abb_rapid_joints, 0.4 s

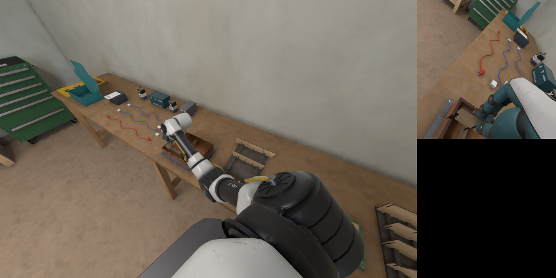R joints 31 7 79 17 -71 -16, 615 -256 107, 7 1 -100, 97 25 7, 0, tips 16 38 124, 24 52 126, 7 52 126, -10 43 56, -22 42 51. Torso joints 450. Base. Head -42 46. Camera 53 -57 704, 52 -46 -73, -66 -75 0
MoveAbsJ [31.4,7.3,79.1,17.1,-70.8,-16.2], vmax, fine, tool0;
g_MoveTo 0.0;
Set_thumb [15.8,37.9,124.3];
Set_index [24.2,51.5,125.9];
Set_middle [6.9,52.0,125.7];
Set_ring [-10.0,43.3,55.8];
Set_little [-21.8,41.6,50.6];
Set_torso [450.4];
Set_base [0.0,0.0,0.0];
Set_head [-41.5,46.3];

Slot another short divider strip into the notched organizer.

MoveAbsJ [30.9,7.0,76.9,17.1,-68.1,-17.0], vmax, fine, tool0;
g_MoveTo 0.4;
Set_thumb [17.5,53.7,118.8];
Set_index [21.8,43.2,122.7];
Set_middle [5.2,44.3,121.6];
Set_ring [-10.3,42.7,56.0];
Set_little [-21.4,41.6,50.6];
